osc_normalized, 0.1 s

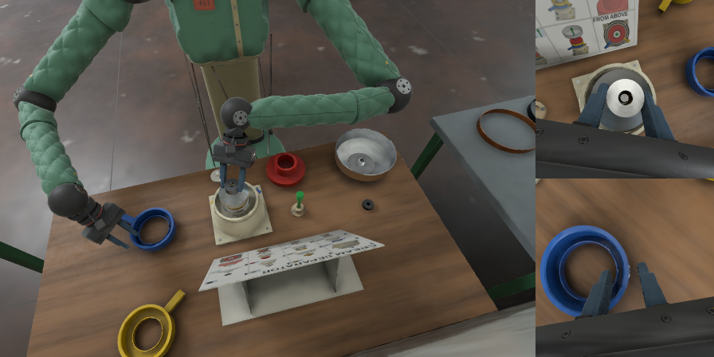R 733 -396 73, 25 38 -89, 84 -55 0, 35. L 676 -54 186, 51 -24 -82, -44 -90 -1, 43. Camera 1131 -1 895, -54 6 -84, 18 98 -4

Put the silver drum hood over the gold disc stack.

[0.000, 0.000, 0.000, 0.000, 0.000, 0.000, 0.37, 0.003, -0.003, -0.060, 0.000, 0.000, 0.000, 0.40]
